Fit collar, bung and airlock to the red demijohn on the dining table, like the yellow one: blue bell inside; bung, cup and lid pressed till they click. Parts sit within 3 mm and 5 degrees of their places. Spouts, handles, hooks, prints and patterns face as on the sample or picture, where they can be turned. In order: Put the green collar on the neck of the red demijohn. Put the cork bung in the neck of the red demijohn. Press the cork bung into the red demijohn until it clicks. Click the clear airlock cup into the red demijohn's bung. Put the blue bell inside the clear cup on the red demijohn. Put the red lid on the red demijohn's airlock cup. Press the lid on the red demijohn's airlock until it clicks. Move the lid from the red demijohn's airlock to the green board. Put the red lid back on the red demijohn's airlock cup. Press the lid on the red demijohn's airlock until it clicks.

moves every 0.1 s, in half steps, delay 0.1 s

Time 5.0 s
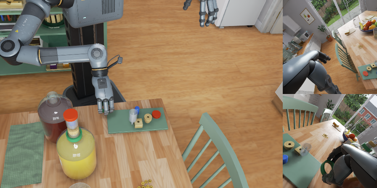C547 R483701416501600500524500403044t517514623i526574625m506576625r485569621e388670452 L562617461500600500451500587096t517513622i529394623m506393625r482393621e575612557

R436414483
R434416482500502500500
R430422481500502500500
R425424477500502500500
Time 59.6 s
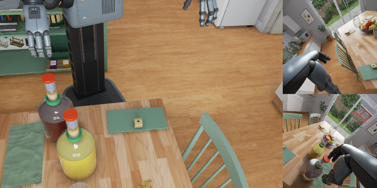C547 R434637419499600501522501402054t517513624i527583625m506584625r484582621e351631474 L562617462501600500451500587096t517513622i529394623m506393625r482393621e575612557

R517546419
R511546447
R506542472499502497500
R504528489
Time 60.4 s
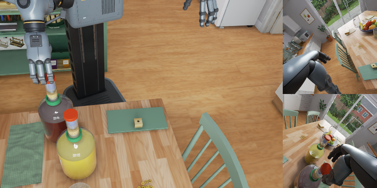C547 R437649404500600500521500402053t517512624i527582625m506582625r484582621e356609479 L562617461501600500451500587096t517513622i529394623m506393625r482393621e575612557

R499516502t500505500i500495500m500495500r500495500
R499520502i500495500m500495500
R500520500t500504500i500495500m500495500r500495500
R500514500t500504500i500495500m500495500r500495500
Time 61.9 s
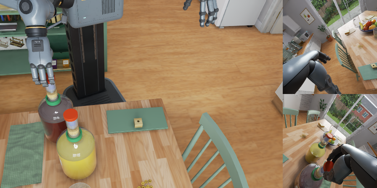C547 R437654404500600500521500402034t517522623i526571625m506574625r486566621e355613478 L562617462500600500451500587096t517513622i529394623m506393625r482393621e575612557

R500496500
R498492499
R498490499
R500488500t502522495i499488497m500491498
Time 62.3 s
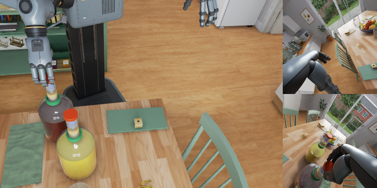C547 R437653404500600501521501402034t517522623i526571625m506574625r486566621e355612478 L562617461500600500451500587096t517513622i529394623m506393625r482393621e575612557

R499486502t502525493i499486496m500490497
R499484502t502527492i499485496m500489497
hold
Rt502520495i499489498m500491498
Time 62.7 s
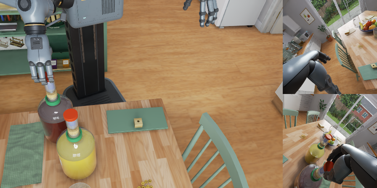C547 R437651404500600500521500402033t516522623i526570625m506574625r486566621e355612478 L562617462500600500451500587096t517513622i529394623m506393625r482393621e575612557

Rt503518496i499490498
hold
hold
hold
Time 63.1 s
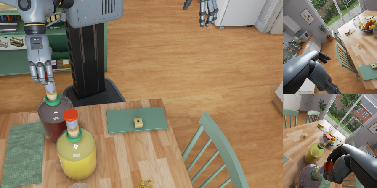C547 R437651404500600500521500402034t517522624i526571625m506574625r486566621e355612478 L562617461500600500451500587096t517513622i529394623m506393625r482393621e575612557

R501492503t502515497i499491498m500492498
R500484500t501512497i499493498m500493498
R501474498t501510498i500494498m500494498
R500472500t501509498i500495499
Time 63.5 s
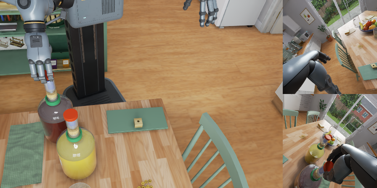C547 R437649404500600500521500402034t517521624i526571625m506573625r486566621e355611479 L562617462500600500451500587096t517513622i529394623m506393625r482393621e575612557

R501482503i500496499
Rt501509499m500496499
Rt501508499
R498500499i500497500
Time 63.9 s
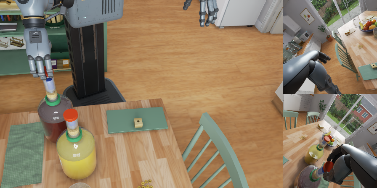C547 R437646404500600500521500402035t517520624i526571624m506573625r486566621e356607480 L562617462500600500451500587096t517513622i529394623m506393625r482393621e575612557

hold
Rt501508499
Re498506495
Rt501507499e496512492
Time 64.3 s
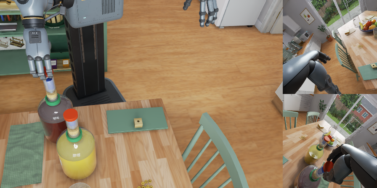C547 R437646404500600500521500402035t517520624i526571625m506573625r486566621e356608480 L562617462500600500451500587096t517513622i529394623m506393625r482393621e575612557

Re498514493
R500500500t500507499
Re500508496
hold
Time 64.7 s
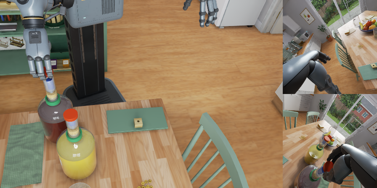C547 R437646404500600500521500402035t517520624i526571625m506573625r486566621e356610479 L562617461500600500451500587096t517513622i529394623m506393625r482393621e575612557

hold
hold
Re497508497
hold
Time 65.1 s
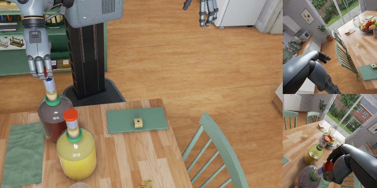C547 R437646404500600500521500402035t517520624i526571625m506573625r486566621e356611478 L562617462500600500451500587096t517513622i529394623m506393625r482393621e575612557

hold
hold
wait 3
R498498499
R494496498
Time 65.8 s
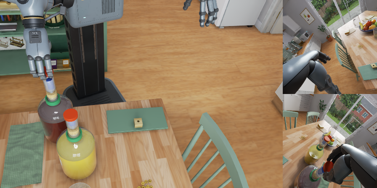C547 R437646404500600500521500402035t517520624i526571625m506573625r486566621e356612478 L562617462500600500451500587096t517513622i529394623m506393625r482393621e575612557

R491496497500504500500
R486494497500506500500
R482494496499506502500
R481492495499506502500
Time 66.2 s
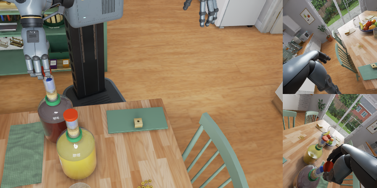C547 R435645404500600500519500402035t517520624i526571625m506573625r486566621e355613478 L562617462500600500451500587096t517513622i529394623m506393625r482393621e575612557

R482492496500506500500
R484494496500506500500e495512496
R489496496499506502500e496512494
R495496496499506502500e500506494
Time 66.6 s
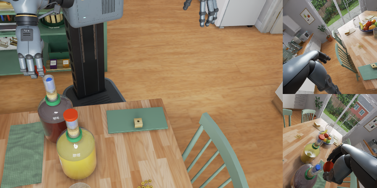C547 R431644403500600500514500401035t517520624i526571625m506573625r486566621e354615478 L562617462500600500451500587096t517513622i529394623m506393625r482393621e575612557

R501498498e501500496
R504498501499502502500e504488501
R504498501e502492501
R506498502e501518485
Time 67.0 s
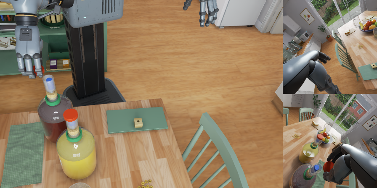C547 R431643402499600500511500401035t517520624i526571625m506573625r486566621e354615477 L562617461500600500451500587096t517513622i529394623m506393625r482393621e575612557

R512498502e502552465
R525498503e513570447
R538498506500496500500e525564443
R547492511499494502500
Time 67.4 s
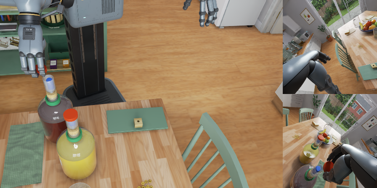C547 R434643403499600500511500401035t517520624i526571625m506573625r486566621e355624470 L561617462501600500451500587096t517513622i529394623m506393625r482393621e575612557

R550490514499492502500e532524459
R548488515499492502500e529508468
R541488515500492500500e525494477
R536488513500494500500e521490482
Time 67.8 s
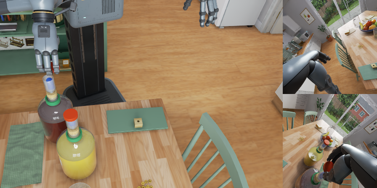C547 R444641405497600499517500401035t517520624i526571625m506573625r486566621e363630461 L562617462500600500451500587096t517513622i529394623m506393625r482393621e575612557

R530490511500494500500e518494485
R522492510e512498490
R514494507e509498493
R508496503501498498500e505494498
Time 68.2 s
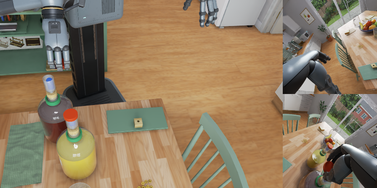C547 R451639408497600499521500402035t517520624i526571625m506573625r486566621e367628458 L562617462500600500451500587096t517513622i529394623m506393625r482393621e575612557

hold
hold
hold
R515512506
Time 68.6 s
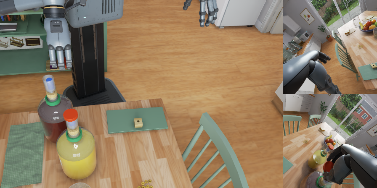C547 R452638408498600499521500402035t517520624i526571625m506573625r486566621e367628457 L562617462500600500451500587096t517513622i529394623m506393625r482393621e575612557

R530530511
R544552514
R554572516
R556582516
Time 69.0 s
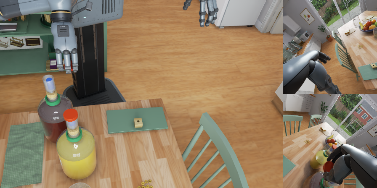C547 R457644410498600499521500402035t517520624i526571625m506573625r486566621e370631455 L562617462500600500451500587096t517513622i529394623m506393625r482393621e575612557

R554588516
R549590516
R548590515
R544592514
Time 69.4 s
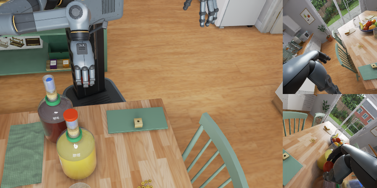C547 R469663413498600499521500402035t517520624i526571625m506573625r486566621e377640450 L562617462501600500451500587096t517513622i529394623m506393625r482393621e575612557

R542592513
R542592513e531542492
R542592513e530540494
R540594513
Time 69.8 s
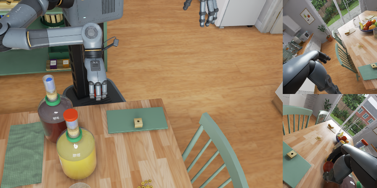C547 R479684416497600499521500402035t517520624i526571625m506573625r486566621e384650447 L562617462501600500451500587096t517513622i529394623m506393625r482393621e575612557

R538594512t500509498i500496499
R538594512t500510498i500495499
R538596512
R536596511e534542506
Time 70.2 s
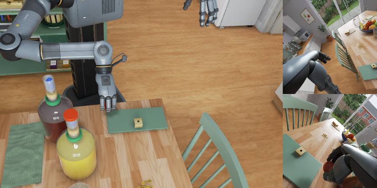C547 R488704418497600499521500402035t516521623i526571625m506573625r486566621e392661447 L562617462501600500451500587096t517513622i529394623m506393625r482393621e575612557

R533590510e534536506
R527572508
R519554507
R509534503t501508499i500496499
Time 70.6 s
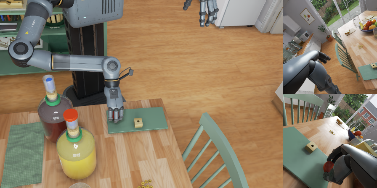C547 R495723420497600499521500402035t516521623i526571625m506573625r486566621e399669448 L562617462500600500451500587096t517513622i529394623m506393625r482393621e575612557

R502522501t501507499i500497499m500496499
R498514499
R498510499
hold
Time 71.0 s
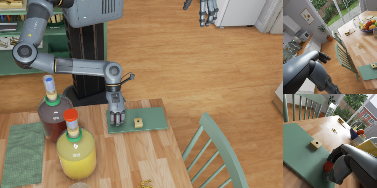C547 R496729421498600499521499402035t516520623i526571624m506573625r486566621e401672450 L562617462500600500451500587096t517513622i529394623m506393625r482393621e575612557

Rt501508499
Rt501509499i500496500
Rt502510498i500495499m500495499
Rt501508499i500497499m500497499
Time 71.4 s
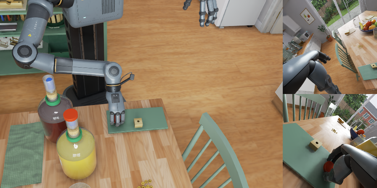C547 R496729421498600499521499402035t516520623i526570624m506573625r486566621e401672450 L562617462500600500451500587096t517513622i529394623m506393625r482393621e575612557

R500504500t500503500i500499500m500499500
R500502500t500499500i500501500m500501500r500501500
Rt500498500i500501500m500501500r500502500
R499498502t500498500i500502500m500502500r500503500
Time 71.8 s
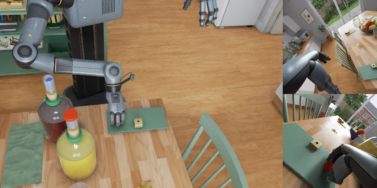C547 R496729421498600499521499402037t516519624i526571624m506574625r486566621e401672450 L562617462500600500451500587096t517513622i529394623m506393625r482393621e575612557

R497478501t500497500i500503500m500503500r500503500
R496452500t500495500i501507500m500506500r499507500
R487424500500504500500t500490500i501511500m500510500r499511500e488466487
R475404499500508500500m500508500r499512500e481460487
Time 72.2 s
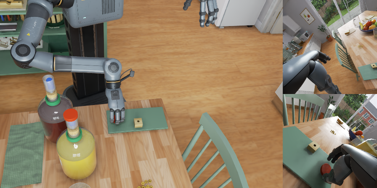C547 R496723421498600499521500402046t516515624i526577624m506579625r485572621e400671449 L562617461500600500451500587096t517513622i529394623m506393625r482393621e575612557

R467396498500512500500t501495500m500504500r499511500e476458489
R460396498500514500500i500502501e476458491
R456396499500516500500
R453398500502516501500i500501500
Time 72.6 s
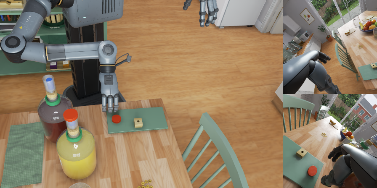C547 R488700421499600499512499401060t517508624i527584625m506585625r484585621e395662447 L562617462500600500451500587096t517513622i529394623m506393625r482393621e575612557

R451400499502518501500
R448402498500520500500e474452497
R443404498500520500500e467426498
R439404499502520501500e456404505
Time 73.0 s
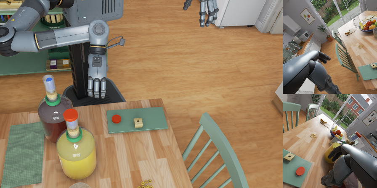C547 R477679420500600499498499400060t517508624i527585625m506585625r484585621e389653446 L562617462500600500451500587096t517513622i529394623m506393625r482393621e575612557

R435406497502520501500e450398515
R430410498500518500500e449404528
R424416498500516500500e442416541
R420424498502516501500
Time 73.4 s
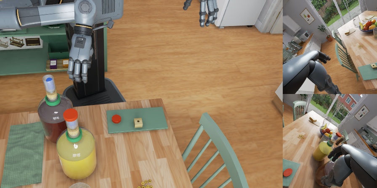C547 R462659420500600499484499401060t517508624i527585625m506585625r484585621e378632449 L562617462500600500451500587096t517513622i529394623m506393625r482393621e575612557

R411438499502514501500
R407452498500512500500
R420472498500508500500
R441490499
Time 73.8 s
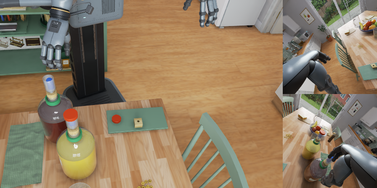C547 R443646420501600500474500403060t517508624i527585625m506585625r484585621e363620462 L562617461500600500451500587096t517513622i529394623m506393625r482393621e575612557

R470498502501502503500
R492500499
hold
R501502498500500500500
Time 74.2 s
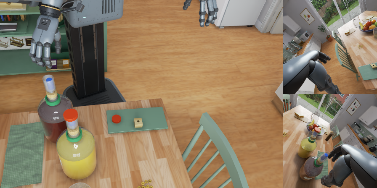C547 R437646420500600500473500404060t517508624i527585625m506585625r484585621e358616471 L562617462500600500451500587096t517513622i529394623m506393625r482393621e575612557

hold
hold
hold
Rt516509501i501510499m500504500
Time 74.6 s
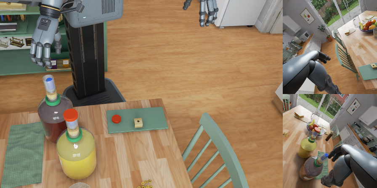C547 R437646420500600500473500404060t517508624i527585625m506585625r484585621e358616471 L561617462500600500451500587096t517513622i529394623m506393625r482393621e575612557

Rt542529495i503528494m500516501r499511500
Rt553553479i504542485m500541496r497528497
Rt537568461i505544475m500556482r496545486
Rt498569455i503524484m500547476r496544478
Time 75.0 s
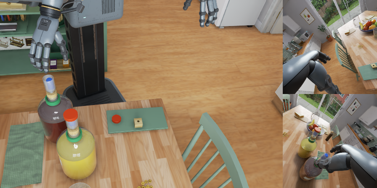C547 R437646420500600500473500404056t569546613i531621615m506615625r482606620e358616471 L562617462500600500451500587096t517513622i529394623m506393625r482393621e575612557

Ri501511491r498524485
Rt486519488i501506494m500505495r499510492
Rt494502502i500501499m500490509r500503497
Rt496492511i499491508m500447523r502478514
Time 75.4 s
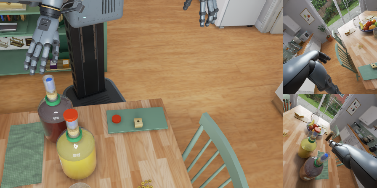C547 R437646420500600500473500404027t561601575i533640600m506649605r479640602e358616471 L562617462500600500451500587096t517513622i529394623m506393625r482393621e575612557

Rt489485516i498482515m500403498r507423513
Rt480481515i497478516m500408456r508401474
Rt480486508m500447443r505429445
Rt486492504i499489506m500487464r501474447
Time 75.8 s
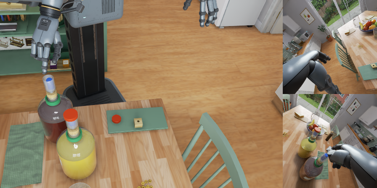C547 R437646420500600500473500404000t546585592i531620616m506544590r487547598e358616471 L562617462500600500451500587096t517513622i529394623m506393625r482393621e575612557

Rt495495502i499492503
Rt497497502m500500494r500500492
R500502500t498498501i500497501m500501495
R503516503t499499501
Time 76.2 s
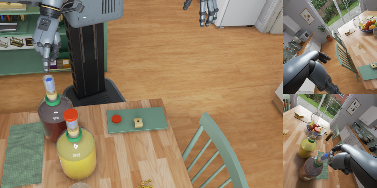C547 R437646420500600500473500404000t536578595i530610620m506540567r487537560e358616471 L562617462500600500451500587096t517513622i529394623m506393625r482393621e575612557

R505530504t500499499
R503532503
R501526503
R500514500
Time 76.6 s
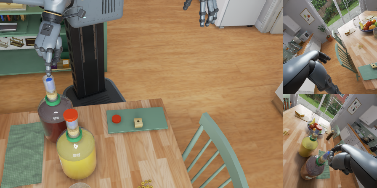C547 R438652420500600500473500404000t535577594i530610620m506540565r487537559e357616471 L562617462500600500451500587096t517513622i529394623m506393625r482393621e575612557

R500504500
hold
hold
R500504500
R500508500
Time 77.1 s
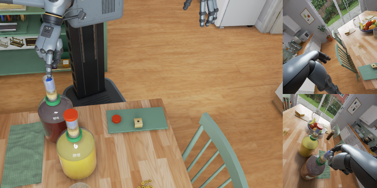C547 R438653420500600500473500404000t535577594i530610620m506540565r487537559e357617471 L562617462500600500451500587096t517513622i529394623m506393625r482393621e575612557

hold
hold
hold
hold
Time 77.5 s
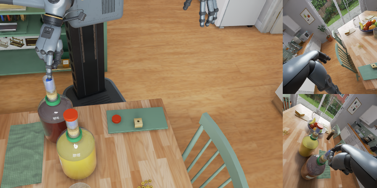C547 R438654420500600500473500404000t535577594i530610620m506540565r487537559e357617471 L562617462500600500451500587096t517513622i529394623m506393625r482393621e575612557

R500502500
hold
hold
R500502500
hold
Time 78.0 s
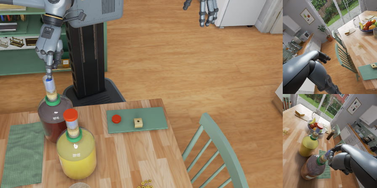C547 R438654420500600500473500404000t535577594i530610620m506540565r487537559e357617471 L562617462500600500451500587096t517513622i529394623m506393625r482393621e575612557

hold
hold
R500500500
R497500501i500500501
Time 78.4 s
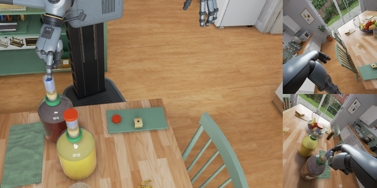C547 R438654420500600500473500404000t535577594i530610620m506540565r487537559e357617471 L562617462500600500451500587096t517513622i529394623m506393625r482393621e575612557

R496500500
R496500500
R496500500i500499500
R496502499i500498500
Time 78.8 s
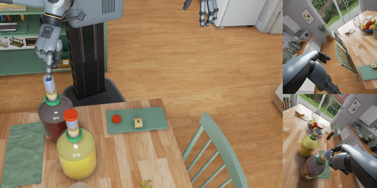C547 R438654421500600500473500404000t535577594i530611621m506540565r487537559e357616472 L562617462500600500451500587096t517513622i529394623m506393625r482393621e575612557

R498500499
R498496499i500500499
R500492500i500501500
R500486500i500501500
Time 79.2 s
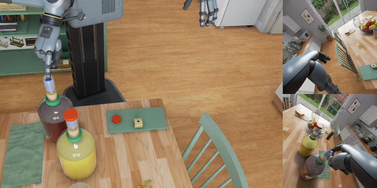C547 R437654420500600500473500404000t535577594i529609621m506540565r487537559e356616472 L562617462500600500451500587096t517513622i529394623m506393625r482393621e575612557

R500482500
R500486500i500499500
hold
hold
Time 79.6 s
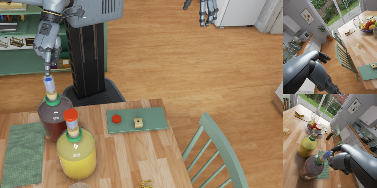C547 R437651421500600500473500404000t535577594i530610621m506540565r487537559e357616472 L562617462500600500451500587096t517513622i529394623m506393625r482393621e575612557

hold
R500492500
R503484499
R509476493
R516476487
